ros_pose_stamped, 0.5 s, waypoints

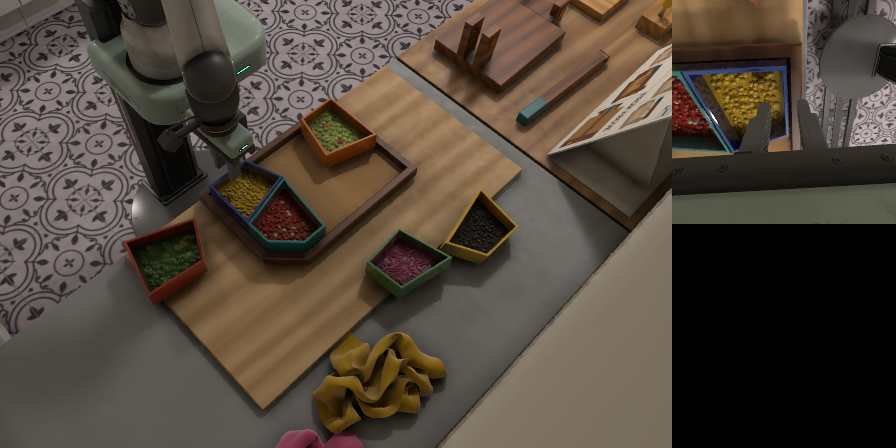R 384 -110 948, 1 -1 -100, -100 -4 -1, 26. Base. Camera 943 -435 1845, -34 37 -87, 70 72 3
pose: {position: {x: 0.3838, y: -0.1103, z: 0.9482}, orientation: {x: 0.722, y: -0.692, z: 0.004, w: 0.000}}
gripper: {position: 0.0260}
base: {forward: 0.0000, left: 0.0000, turn_left: 0.000}

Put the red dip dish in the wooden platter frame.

pose: {position: {x: 0.4271, y: -0.1805, z: 0.9682}, orientation: {x: 0.898, y: -0.441, z: -0.001, w: 0.001}}
gripper: {position: 0.0252}
